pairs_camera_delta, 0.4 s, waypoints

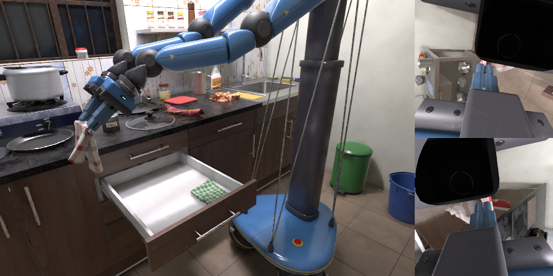R -354 -57 711, -40 85 -34, -54 -52 -67, 3. L -305 -36 655, -66 75 -5, 53 52 67, 2. Base. Camera 1182, -4 -93 -37

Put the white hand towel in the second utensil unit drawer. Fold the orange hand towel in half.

R: position x=+0 y=-1 z=+0 rotation rx=+0.0 ry=+0.0 rz=+0.1 grip=+3 | L: position x=+1 y=-1 z=+0 rotation rx=-0.1 ry=+0.0 rz=+0.1 grip=-1 | base forward=+0 left=+0 turn_left=+0.0
